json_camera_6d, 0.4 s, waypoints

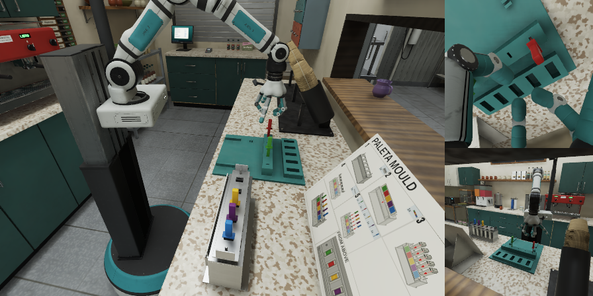R 211 -151 953, 0 85 53, 98 10 -16, 30, tips 0 -23 133, 113 -37 129, 13 19 133, -14 19 133, -113 -36 129. Base. Camera 561, 0 -84 -54
{"arm": {"position": [0.211, -0.151, 0.953], "rotation": [0.186, -0.522, 0.833, 0.983, 0.099, -0.158], "gripper": 0.030, "thumb": [0.000, -0.023, 0.133], "index": [0.113, -0.037, 0.129], "middle": [0.013, 0.019, 0.133], "ring": [-0.014, 0.019, 0.133], "little": [-0.113, -0.036, 0.129]}, "base": [0.000, 0.000, 0.000]}

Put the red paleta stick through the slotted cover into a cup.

{"arm": {"position": [0.221, -0.148, 0.988], "rotation": [0.185, -0.527, 0.829, 0.983, 0.097, -0.158], "gripper": 0.029, "thumb": [0.000, -0.023, 0.133], "index": [0.113, -0.037, 0.129], "middle": [0.013, 0.019, 0.133], "ring": [-0.014, 0.019, 0.133], "little": [-0.113, -0.036, 0.129]}, "base": [0.000, 0.000, 0.000]}
